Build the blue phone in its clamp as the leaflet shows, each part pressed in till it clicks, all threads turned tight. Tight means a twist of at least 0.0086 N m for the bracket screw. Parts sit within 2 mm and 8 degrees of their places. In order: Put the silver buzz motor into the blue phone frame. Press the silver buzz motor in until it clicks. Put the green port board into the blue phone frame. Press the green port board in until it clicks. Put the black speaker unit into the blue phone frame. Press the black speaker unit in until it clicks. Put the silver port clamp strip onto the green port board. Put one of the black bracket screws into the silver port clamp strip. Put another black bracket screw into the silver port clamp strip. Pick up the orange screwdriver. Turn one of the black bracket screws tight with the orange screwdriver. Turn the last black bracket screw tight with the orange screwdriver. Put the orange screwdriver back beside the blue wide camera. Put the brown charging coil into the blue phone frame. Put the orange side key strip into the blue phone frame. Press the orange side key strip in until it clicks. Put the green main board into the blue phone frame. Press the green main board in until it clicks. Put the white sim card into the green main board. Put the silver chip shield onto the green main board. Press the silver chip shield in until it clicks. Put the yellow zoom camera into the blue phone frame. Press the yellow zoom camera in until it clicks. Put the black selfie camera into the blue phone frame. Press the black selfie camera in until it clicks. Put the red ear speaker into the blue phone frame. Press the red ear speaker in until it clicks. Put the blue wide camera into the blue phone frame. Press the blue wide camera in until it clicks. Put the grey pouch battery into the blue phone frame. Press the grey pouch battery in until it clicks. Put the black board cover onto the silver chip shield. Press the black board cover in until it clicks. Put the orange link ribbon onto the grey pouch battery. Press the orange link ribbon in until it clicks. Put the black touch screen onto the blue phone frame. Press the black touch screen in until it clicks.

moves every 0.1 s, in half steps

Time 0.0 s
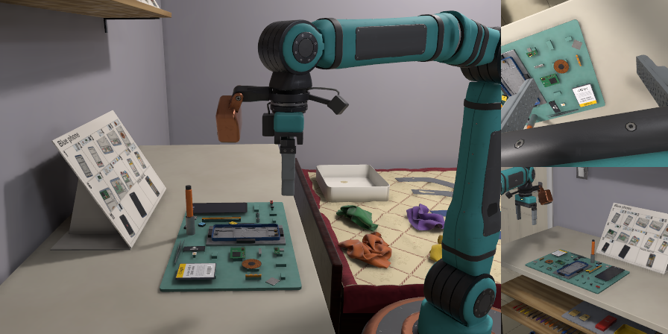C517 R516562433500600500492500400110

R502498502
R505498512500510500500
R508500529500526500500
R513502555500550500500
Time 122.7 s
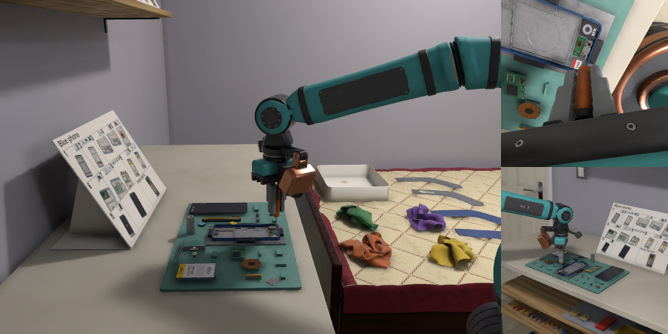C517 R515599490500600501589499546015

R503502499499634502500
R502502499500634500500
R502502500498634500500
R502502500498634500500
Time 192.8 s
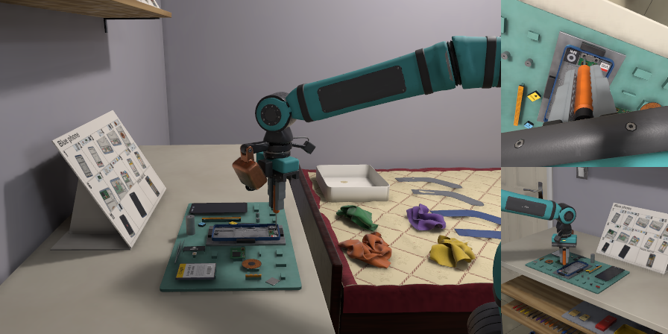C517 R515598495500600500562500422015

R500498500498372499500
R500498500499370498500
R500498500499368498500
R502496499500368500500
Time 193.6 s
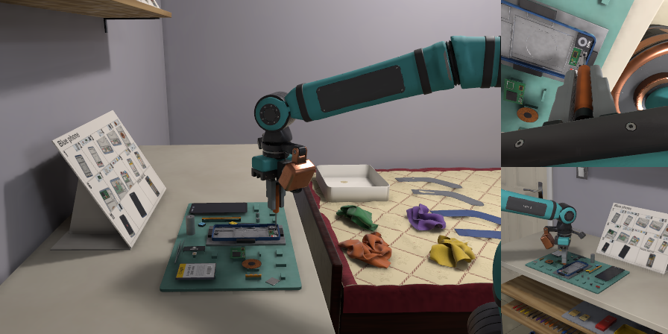C517 R515598495501600500583500556015

R503506500500434500500
R502508499500498500500
R502504499500562500500
R502502499501606502500
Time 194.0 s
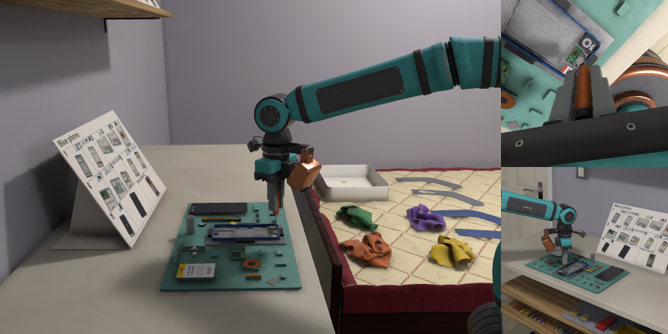C517 R515599495501600500567500575015

R501502499501628501500
R503502500500634500500
R503500499500634500500
R502500499500634500500
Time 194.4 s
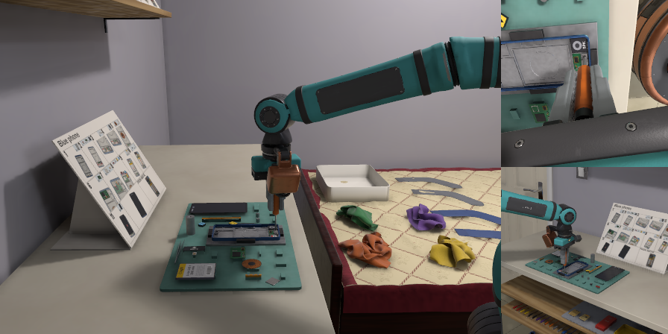C517 R515599495501600500600499506015

R502500498500634500500
R504500499500634502500
R504500499501634502500
R503500498501636502500
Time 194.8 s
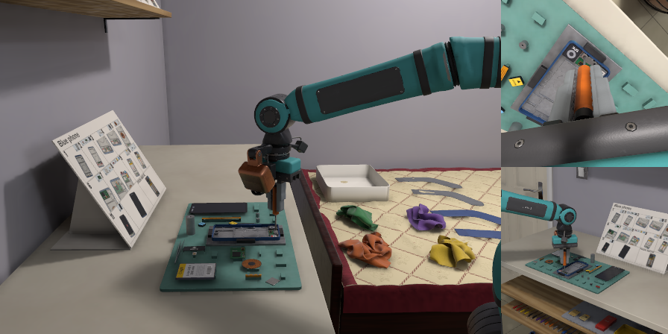C517 R515599495500600500573500432015

R501500499500612500500
R503500500500568500500
hold
R503500499
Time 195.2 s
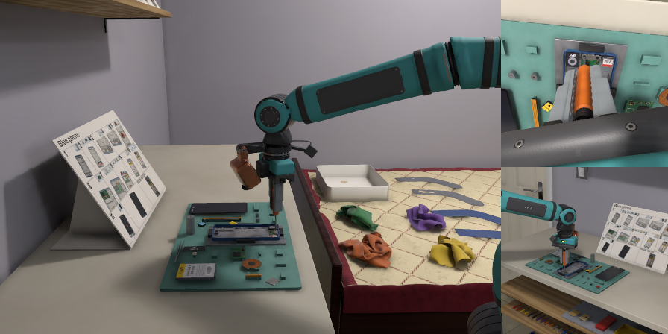C517 R515599495500600500532500405015

hold
hold
R502500501500486500500
R502500501500474500500
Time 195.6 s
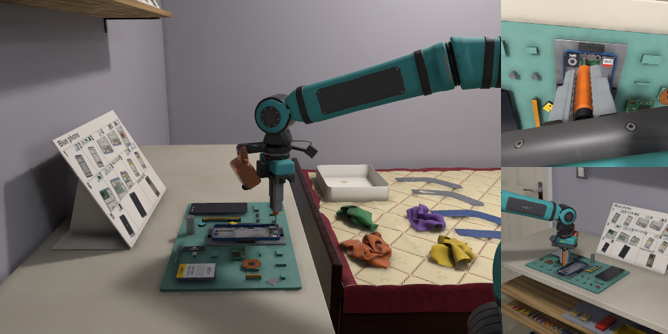C517 R515599495500600500533500405015

R502500501500474500500
R503498499
R503496499
R503494499
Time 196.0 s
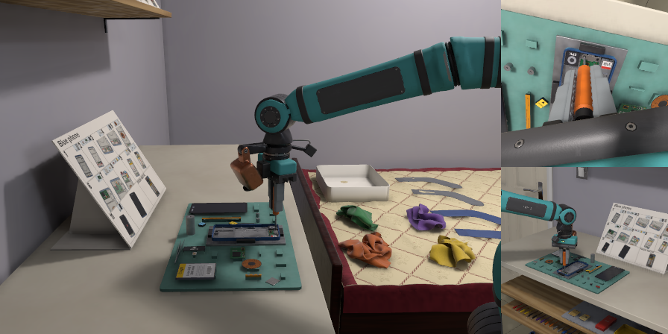C517 R515599495500600500543500410015

R503490499
R503488499
R501490498500498500500
hold
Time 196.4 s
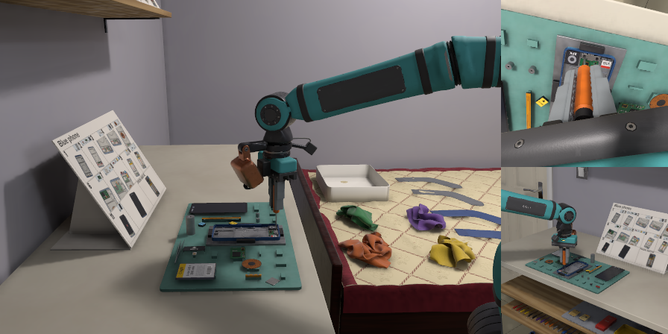C517 R515598495500600500543500410015

hold
hold
R502492501
R500484500500504500500
R493482501500518500500
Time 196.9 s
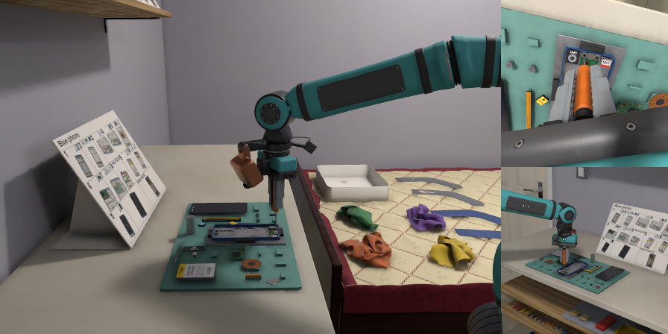C517 R515597495500600500544500410015

R482484500500540500500
R469486501500568500500
R457484501500590500500
R451482500500604502500
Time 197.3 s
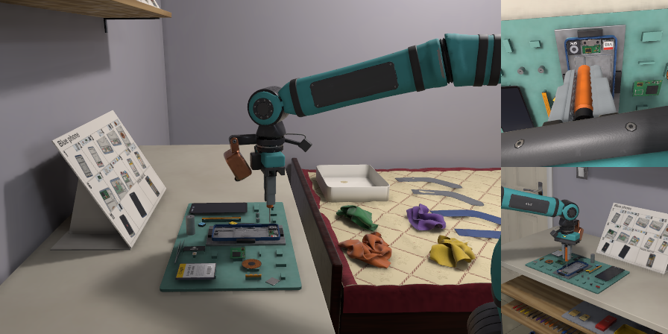C517 R511595495501600500517500402015

R448482501500608502500
R448482501500608502500
R447484500500608500500
R446486501500610500500
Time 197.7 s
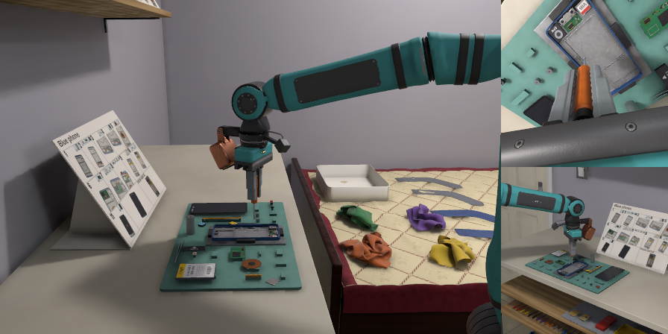C517 R502592496500600500454500411015

R446486501500610500500
R448488501500610500500
R448488502500610500500
R447490500500610500500
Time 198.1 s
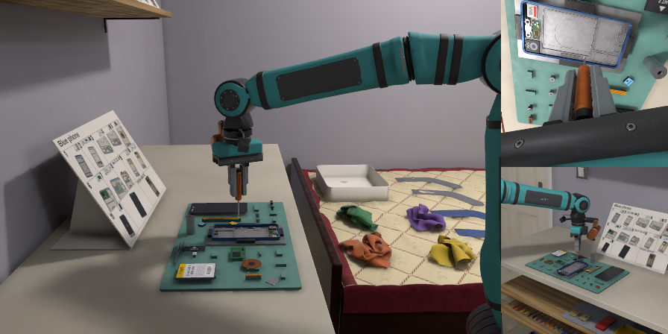C517 R491590496500600500406500467015

R447490500500610500500
R445492501500608500500
R446492502500608500500
R445494501500610500500
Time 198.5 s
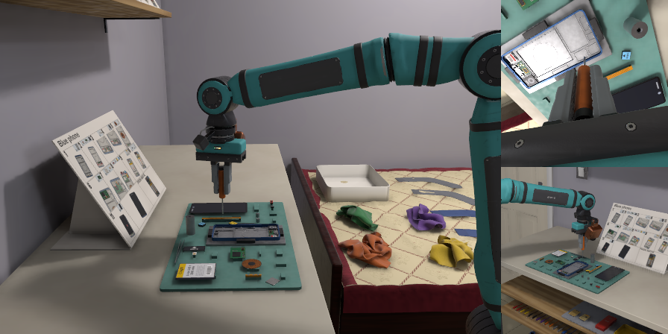C517 R481589496500600500405500532015

R446494502500610500500
R446498502500610500500
R446498502500610500500
R446500500500610500500
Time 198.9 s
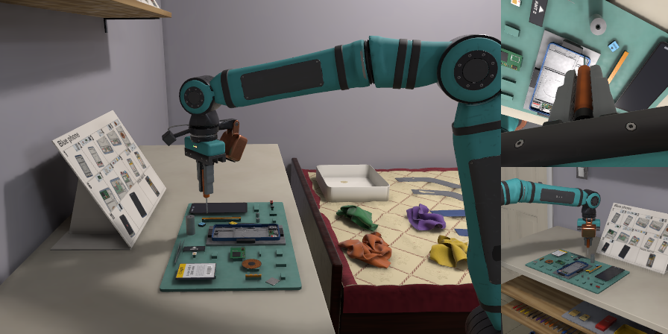C517 R472588497500600500439500579015

R448498500500606500500
R454500500499590502500
R467500500500570502500
R482498500500542502500
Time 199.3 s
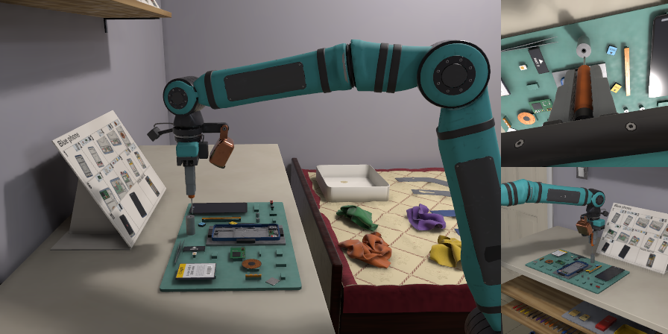C517 R462589497500600500500500600015

R494496500500520500500
hold
hold
hold
R502502498
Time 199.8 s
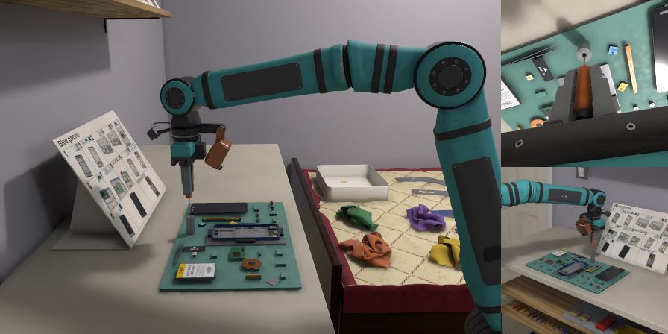C517 R462589497500600500509500600015

R502508498
R502512498
R502512498
R502518498
